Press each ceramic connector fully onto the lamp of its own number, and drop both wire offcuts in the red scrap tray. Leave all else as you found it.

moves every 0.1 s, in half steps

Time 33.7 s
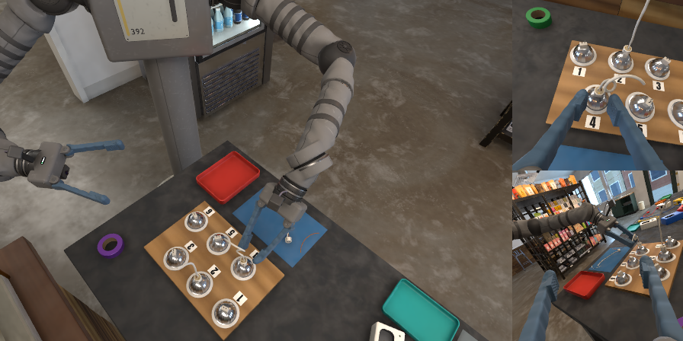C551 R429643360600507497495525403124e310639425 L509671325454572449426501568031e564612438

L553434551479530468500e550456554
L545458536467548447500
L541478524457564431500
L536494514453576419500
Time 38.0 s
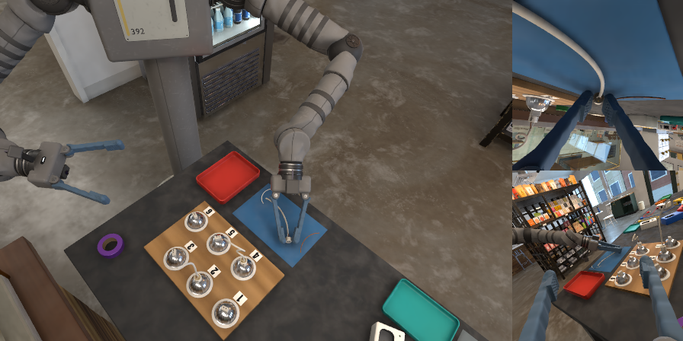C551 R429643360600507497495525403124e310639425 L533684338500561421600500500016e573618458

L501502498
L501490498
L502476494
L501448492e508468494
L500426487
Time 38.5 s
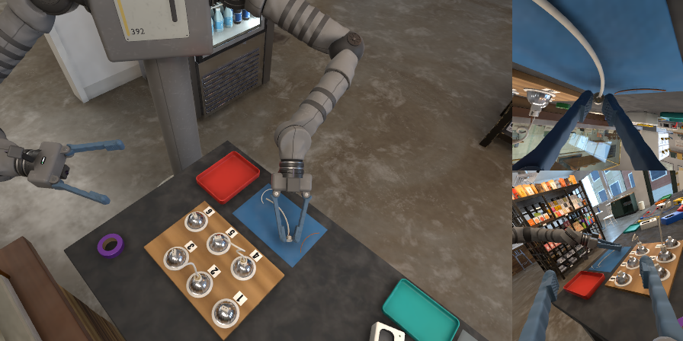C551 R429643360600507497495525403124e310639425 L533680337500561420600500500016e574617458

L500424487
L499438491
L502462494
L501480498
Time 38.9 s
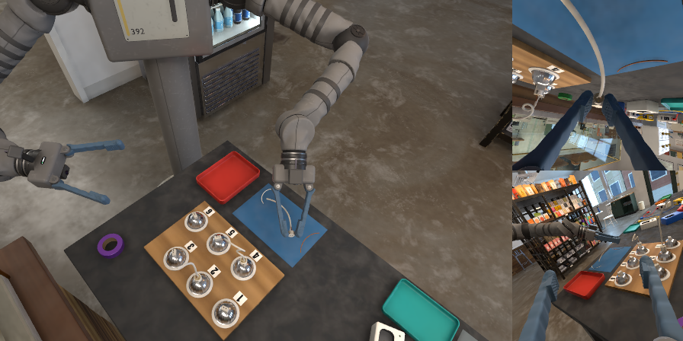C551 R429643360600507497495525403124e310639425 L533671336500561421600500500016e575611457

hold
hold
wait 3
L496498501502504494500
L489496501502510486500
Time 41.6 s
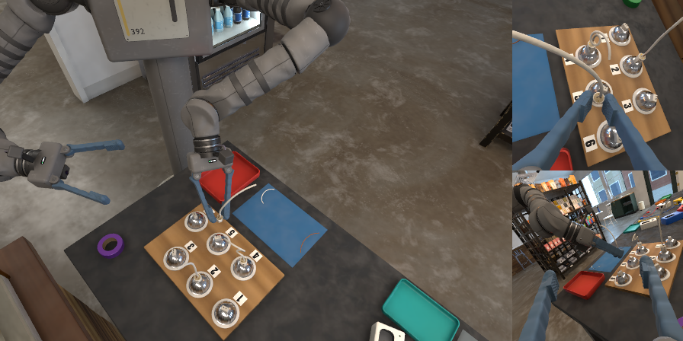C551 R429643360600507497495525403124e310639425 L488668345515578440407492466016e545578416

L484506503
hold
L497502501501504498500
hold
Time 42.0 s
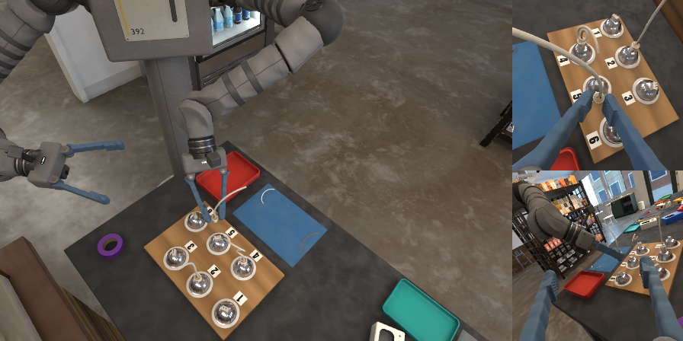C551 R429643360600507497495525403124e310639425 L486669345516579441404500473016e542577414

L500500500
hold
L501500498
L502502488
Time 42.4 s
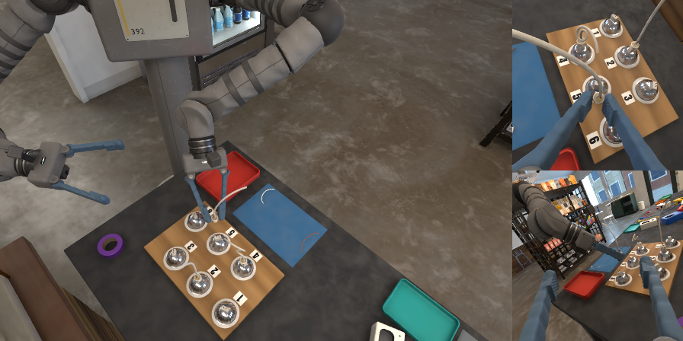C551 R429643360600507497495525403124e310639425 L486669345516579440403500474016e542577415

L506504475500498500500
L509508461
L512510451
L511516459498498499500
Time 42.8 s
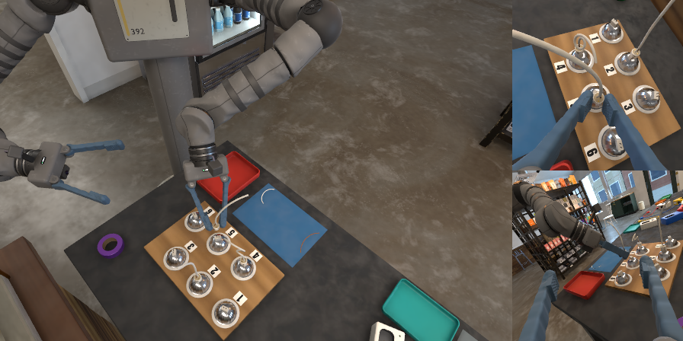C551 R429643360600507497495525403124e310639425 L487670339516579441404500473016e541579414

L507520473
L504516487
L502510494
L501504498500500500500
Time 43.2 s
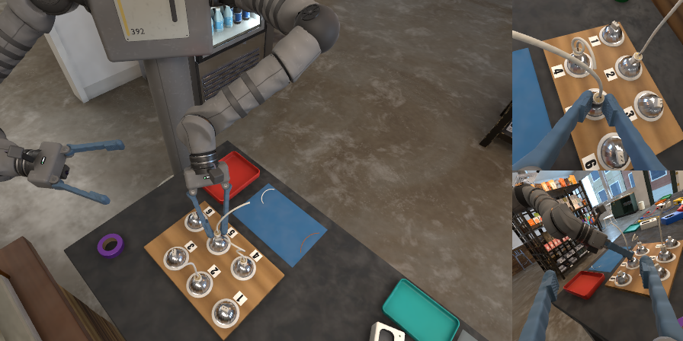C551 R429643360600507497495525403124e310639425 L488673337517578440404500472016e540581413

hold
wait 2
L500504500
L500506500498500499500
L502510501
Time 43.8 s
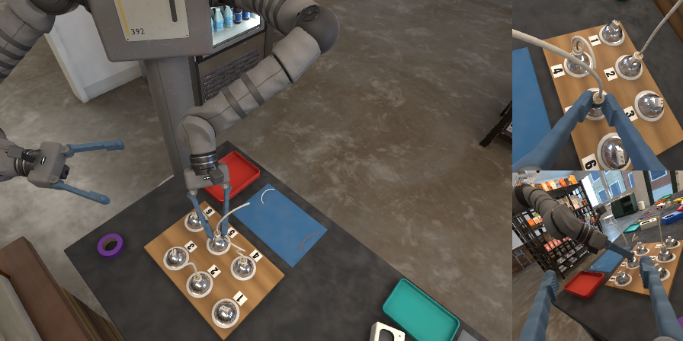C551 R429643360600507497495525403124e310639425 L488673337517578440404500472016e540581413

L502510501
hold
L501506498
L500506500
hold
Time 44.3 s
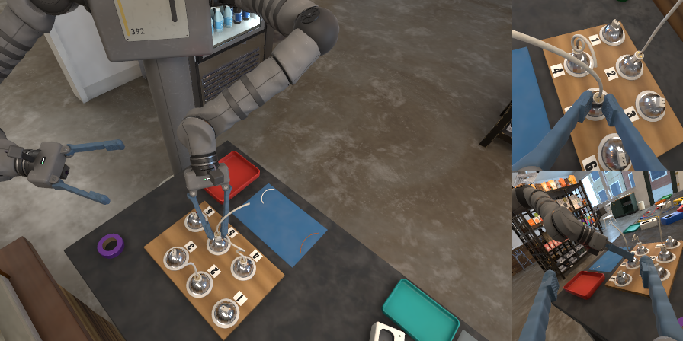C551 R429643360600507497495525403124e310639425 L488674337517578439404500472016e540582413

L500506500502492501500
L499508502502488501500
L499510502502502501500
L499512502502518501500
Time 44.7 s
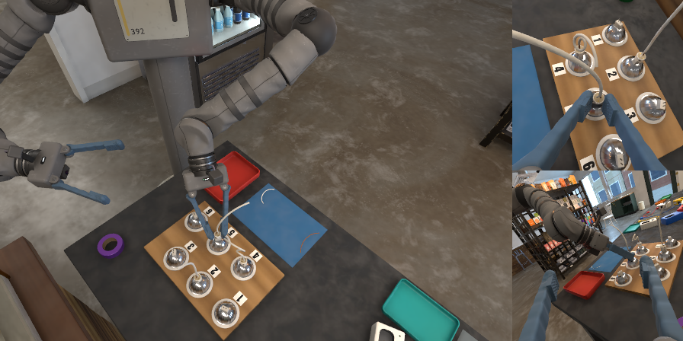C551 R429643360600507497495525403124e310639425 L488674337519578440405500469016e539582412

L499512502502516501500
L501514503502502501500
hold
L499512502
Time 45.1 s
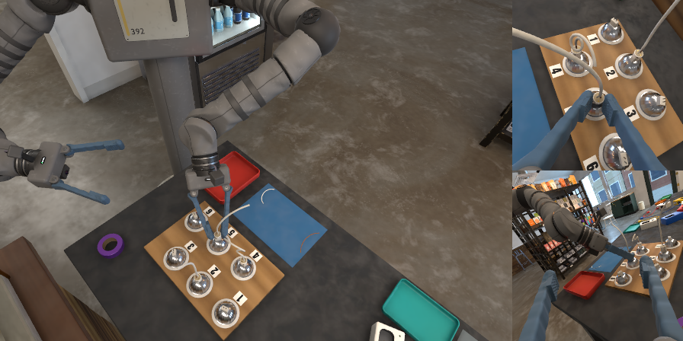C551 R429643360600507497495525403124e310639425 L488675337516578439403500474016e540583413

hold
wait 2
L501514504
L501516504
L501520504
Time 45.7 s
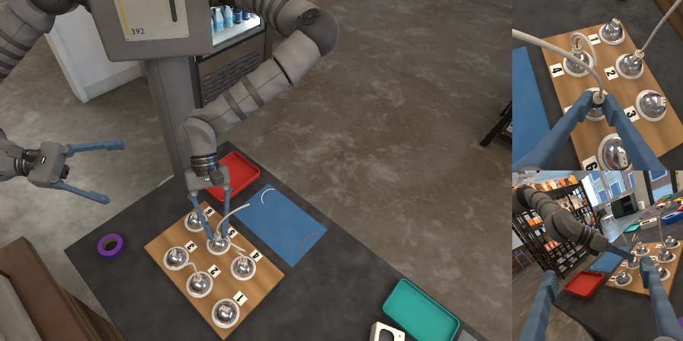C551 R429643360600507497495525403124e310639425 L488675337517577439404500473016e540583413

L501522504
hold
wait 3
L499510504
L499508502500500500500
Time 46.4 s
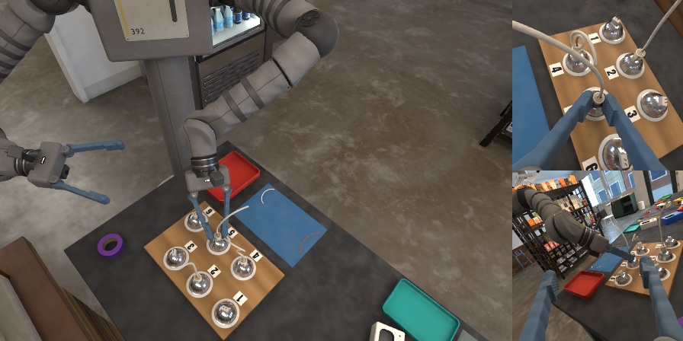C551 R429643360600507497495525403124e310639425 L488676337517577439404500473016e540584413

L500504500
L500500500
L500498500
L500494500
hold
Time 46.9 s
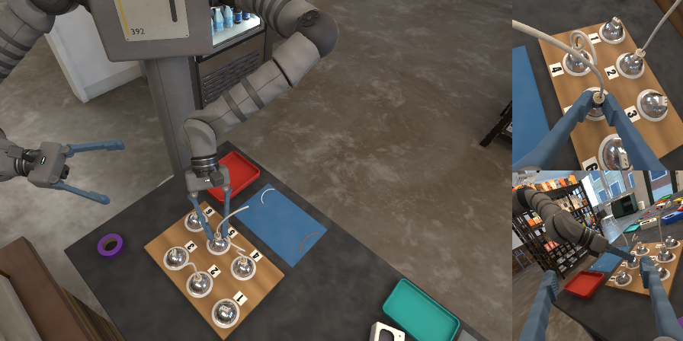C551 R429643360600507497495525403124e310639425 L488676337517577439404500473016e540584413

hold
hold
L500498500
L500500500500500500515
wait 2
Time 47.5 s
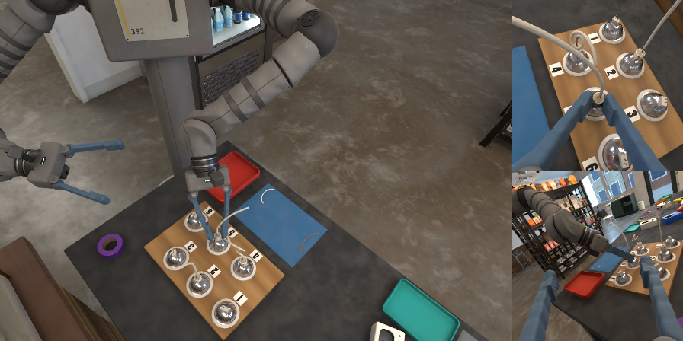C551 R429643360600507497495525403124e310639425 L488675337517578439404500473023e540584413

hold
hold
hold
hold
L497488510
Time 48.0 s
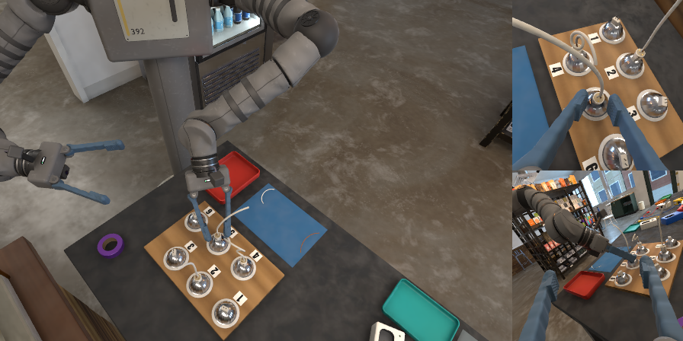C551 R429643360600507497495525403124e310639425 L488676337517578439404500473031e540584413

L493472523
L488446542
L485426560499496502491e515438518
L492424565501484517500e527440526
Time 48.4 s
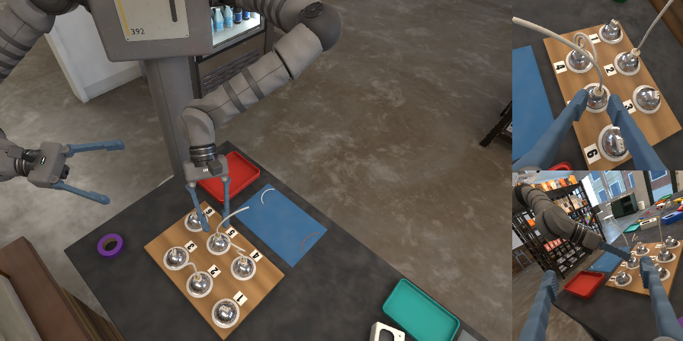C551 R429643360600507497495525403124e310639425 L487669342516577439404499473031e542579414

L500436563502466534484
L516462549502444558500
L527486538504426573500
L535500528506414584500
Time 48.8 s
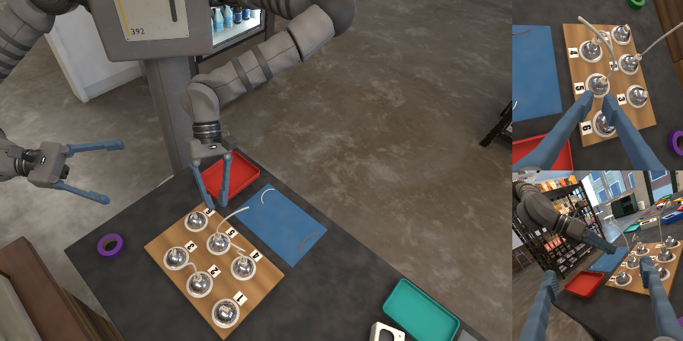C551 R429643360600507497495525403124e310639425 L488661350511581443415477452015e549575420

L538508525510406587500
L539510523513404588500
L539512523516402585500
L541512522521400583500
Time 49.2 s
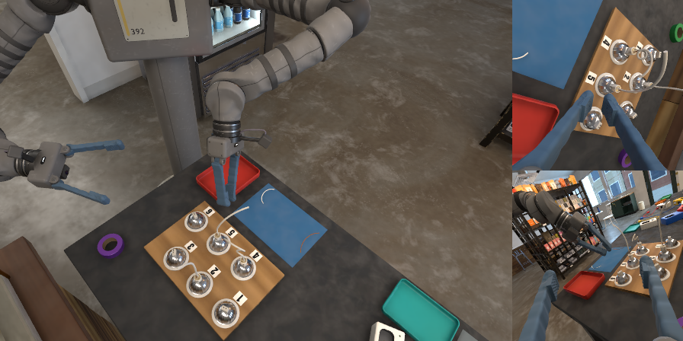C551 R429643360600507497495525403124e310639425 L494663354499587450467453418015e561580430

L541514522527398580500
L541514522530398577500
L541514522533396574500e540514553
L541514524538396571500
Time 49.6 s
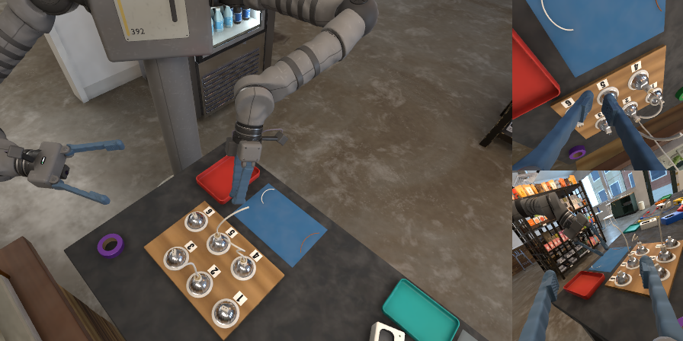C551 R429643360600507497495525403124e310639425 L500665358486590459533466412015e568584439

L541516524541396568500
L541516524546396565500
L541516522549396562500
L541516522553396557500
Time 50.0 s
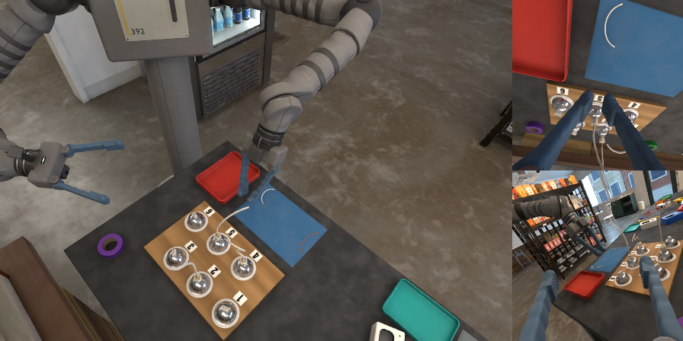C551 R429643360600507497495525403124e310639425 L506668361474591469582504443015e573586446

L539518523558396555500
L541520524561396551500e509500518
L541520524564396548500
L541518522567396545500
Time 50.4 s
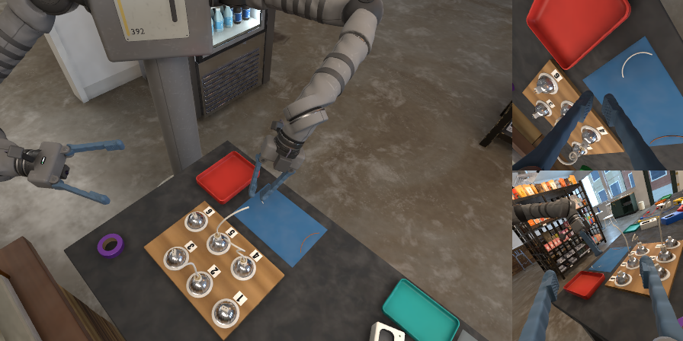C551 R429643360600507497495525403124e310639425 L512670365462590480592539501015e574587449

L541520524573398541500
L541520524576400537500
L541522524579402534500
L539522523581404530500e495516490
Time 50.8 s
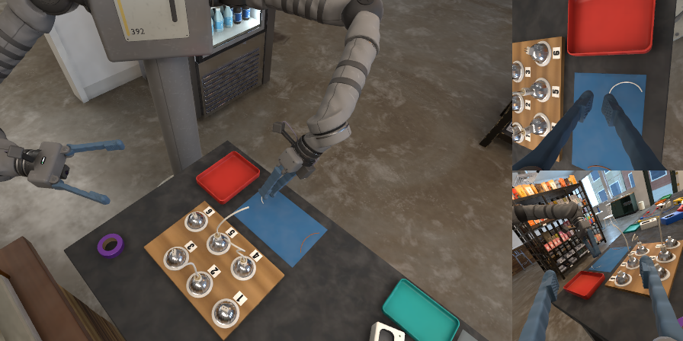C551 R429643360600507497495525403124e310639425 L519674369451587491565543563015e574588449

L539522523582406527500e496532492
L534520519575418520500e497546497
L528516517566430517500e497552501
L521514513551448512500e497542501
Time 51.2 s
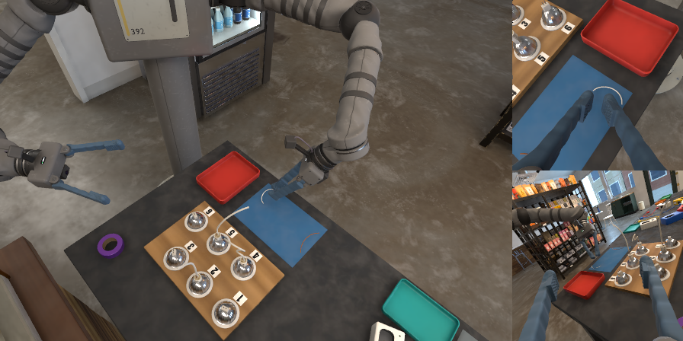C551 R429643360600507497495525403124e310639425 L524677372442581501523515596015e574593448

L516510509535464507500e497532501
L509506505520480504500
hold
hold
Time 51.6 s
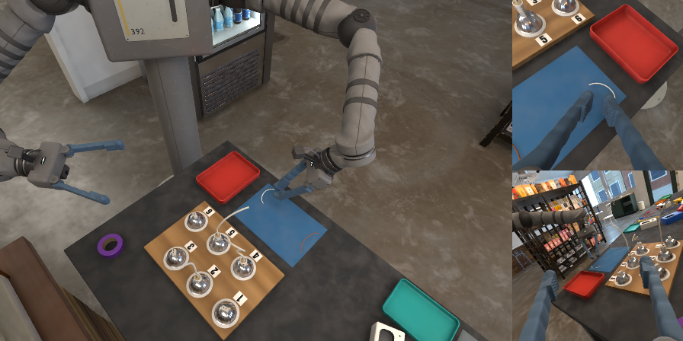C551 R429643360600507497495525403124e310639425 L526678373439579504507500600015e574597448

hold
hold
L489502501
L476504503500498500500
L452510505
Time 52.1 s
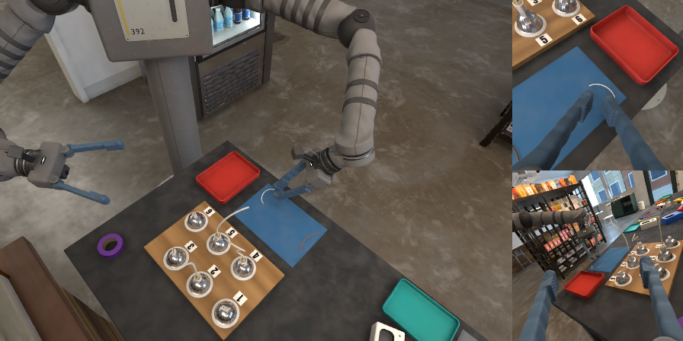C551 R429643360600507497495525403124e310639425 L525678373439579504506500600015e574597448

L435516506500496500500
L433524506500496500500
L444528505500496500500
L465530505
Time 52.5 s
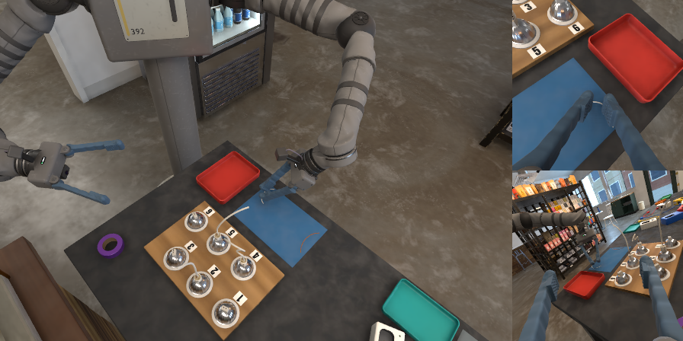C551 R429643360600507497495525403124e310639425 L516681374439579503505500600015e573599448

L482528503
L493520502
L498512499500498500500
L500504500500496500500
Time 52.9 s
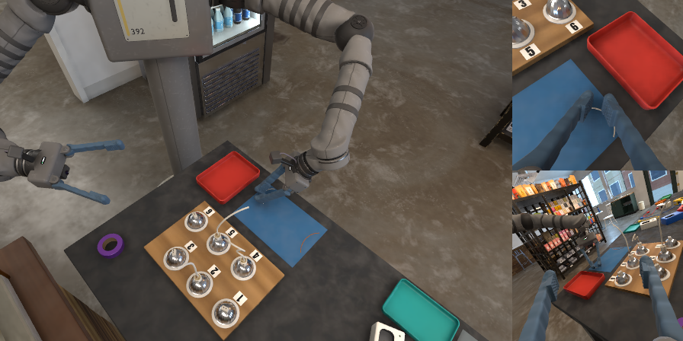C551 R429643360600507497495525403124e310639425 L513684374439579502504500600015e573600447

L503504503500492500500
L506504506500482500500
L512504508500474500500
L517504512500462500500
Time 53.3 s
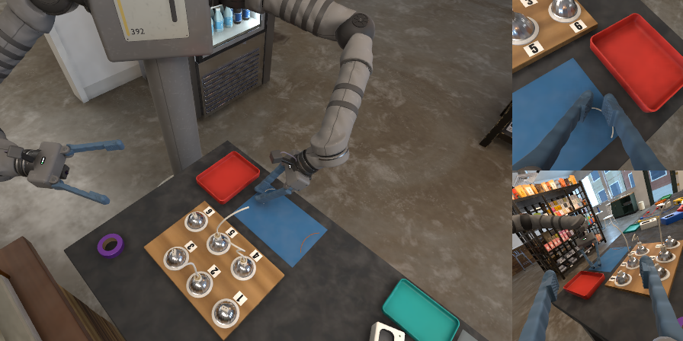C551 R429643360600507497495525403124e310639425 L514684375438579498497500600015e574600450

L524504516502450501500
L529504520503440499500
L532504523503432499500
L532504523500432500500
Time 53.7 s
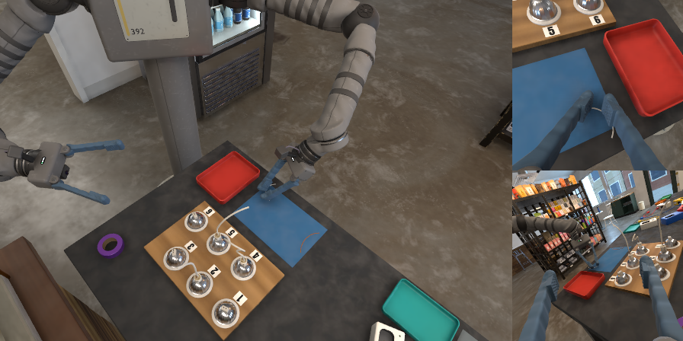C551 R429643360600507497495525403124e310639425 L517684377442579481469500595015e579598461

L532504523500436500500e524474575
L529504522500444500500
L527504521500454500500
L523504520502468501500
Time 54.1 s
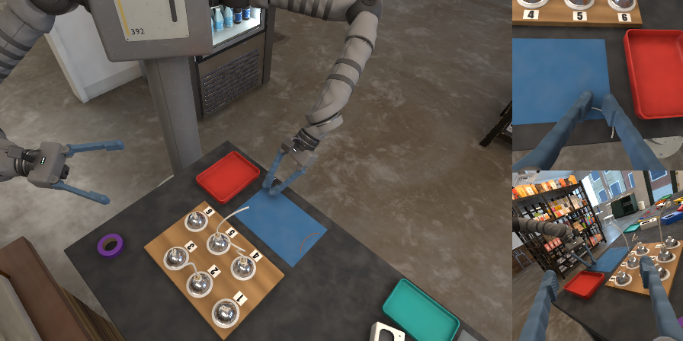C551 R429643360600507497495525403124e310639425 L521685379451579463441501581015e582594471

L521506519502480501500
L519506519
L519508519
L518506521
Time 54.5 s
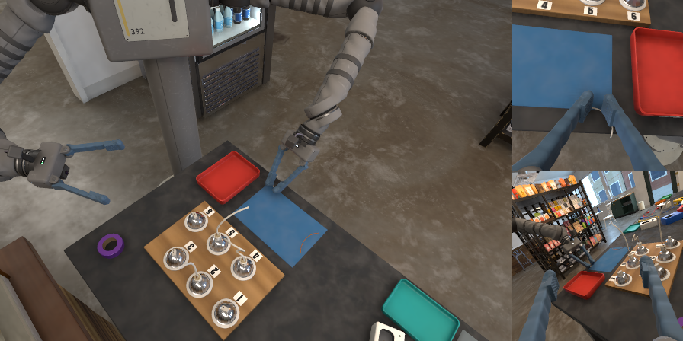C551 R429643360600507497495525403124e310639425 L524685382454579459434500575015e583594475

L518506521
L512502514
L506496506
L503488503500500500500
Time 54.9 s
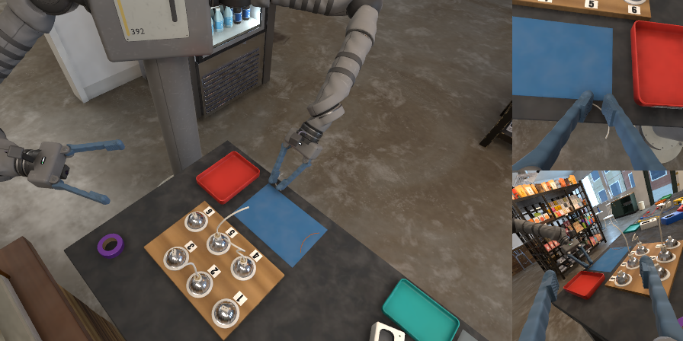C551 R429643360600507497495525403124e310639425 L526685384454579460434500575015e584594478

L501478503498500499500
L502468520494500494500
L504466539485500487500
L509478564479502481500
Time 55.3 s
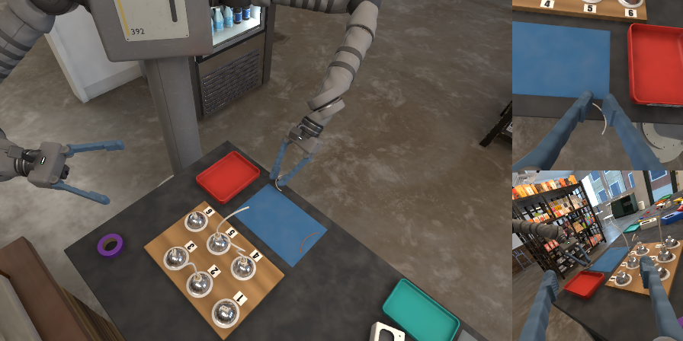C551 R429643360600507497495525403124e310639425 L526681386456579458434504575015e584593483

L510492579474502477500
L508502572475502479500
L503504556480502485500
L502504534486502491500
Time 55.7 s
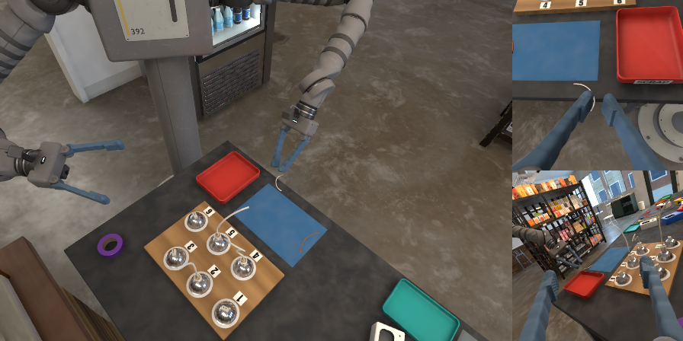C551 R429643360600507497495525403124e310639425 L528680397465577448436521574015e585593498

hold
L500502506
hold
hold
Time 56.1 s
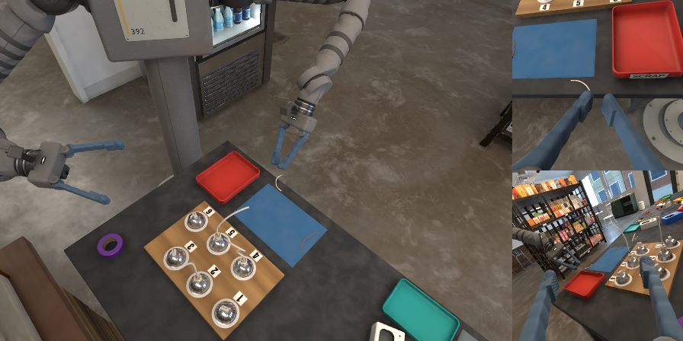C551 R429643360600507497495525403124e310639425 L528681399466576445437524574015e584593501

hold
L504508495
L509520490
L516536484
L519546481
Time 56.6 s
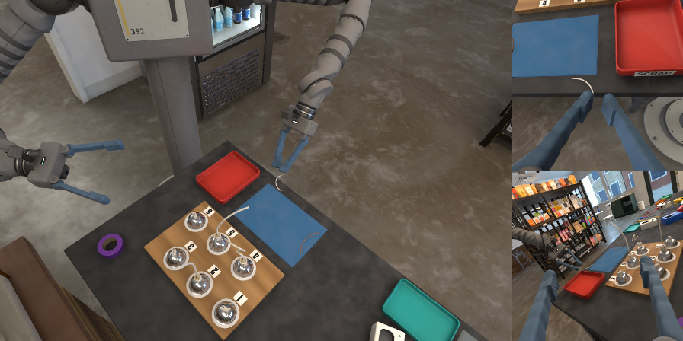C551 R429643360600507497495525403124e310639425 L529684398465576445437524574015e584593499

L516546482500502500500
L513540487
L507528492
hold
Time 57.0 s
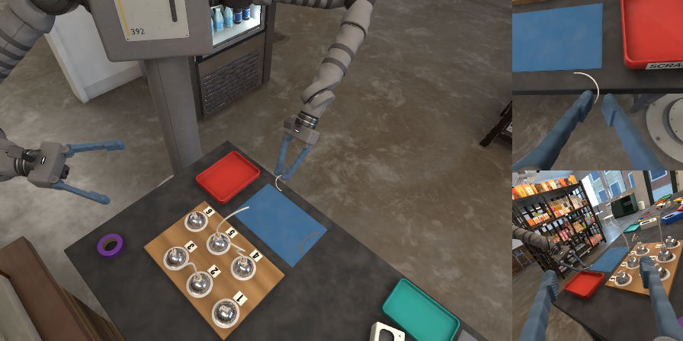C551 R429643360600507497495525403124e310639425 L531690396465576446437524574015e585595494

hold
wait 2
L500500500500500500485
hold
hold
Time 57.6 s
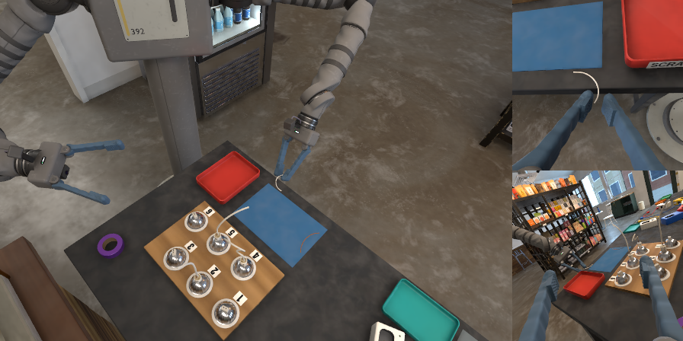C551 R429643360600507497495525403124e310639425 L531690396465576446437524574015e585595494

hold
hold
hold
L500498500
L499490497
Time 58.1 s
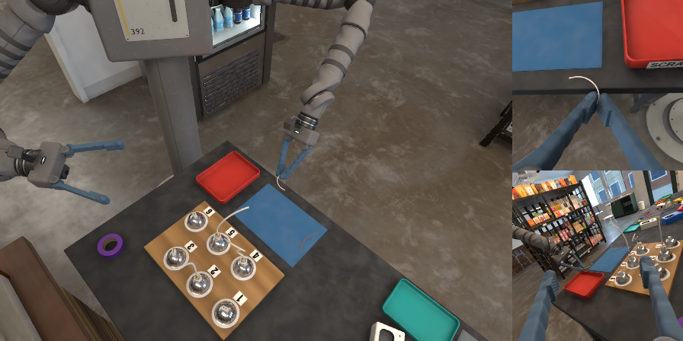C551 R429643360600507497495525403124e310639425 L531690396465576446437524574000e585595494

L496478494
L487456489
L477436486
L469422486
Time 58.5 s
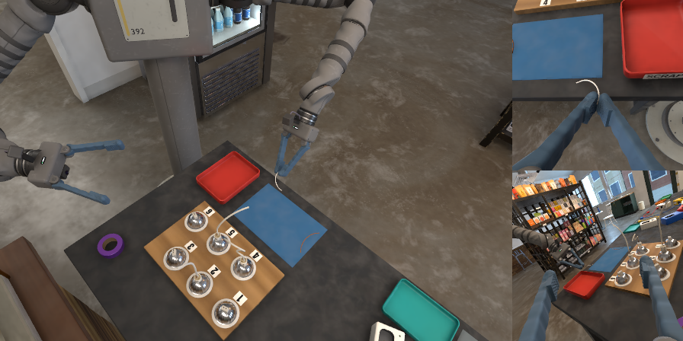C551 R429643360600507497495525403124e310639425 L529684394465576446437524574000e585594495

L464420488
L465432493
L472450495
L482472498
